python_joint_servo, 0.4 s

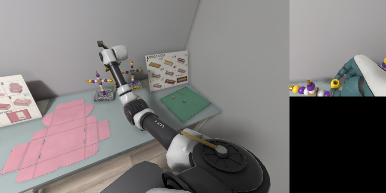R joints 62 1 69 2 -78 49, 746 -214 273, 35 47 -81, 81 -59 0, 9, tips 15 30 124, 15 63 125, 7 44 67, -10 42 60, -21 41 54. Torso joints 305. Base. Head -35 41. Camera 94 -52 628, 56 -43 -70, -58 -81 4
arm.servo_j([1.086, 0.019, 1.203, 0.041, -1.355, 0.847])
arm.gripper.move(0.009)
arm.move_thumb(0.015, 0.030, 0.124)
arm.move_index(0.015, 0.063, 0.125)
arm.move_middle(0.007, 0.044, 0.067)
arm.move_ring(-0.010, 0.042, 0.060)
arm.move_little(-0.021, 0.041, 0.054)
torso.move(0.305)
base.move(0.000, 0.000, 0.000)
head.move(-0.619, 0.721)

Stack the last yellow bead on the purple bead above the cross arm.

arm.servo_j([1.216, -0.028, 0.989, 0.088, -1.273, 0.770])
arm.gripper.move(0.000)
arm.move_thumb(0.016, 0.032, 0.123)
arm.move_index(0.016, 0.059, 0.124)
arm.move_middle(0.007, 0.044, 0.064)
arm.move_ring(-0.010, 0.043, 0.057)
arm.move_little(-0.021, 0.042, 0.052)
head.move(-0.621, 0.722)
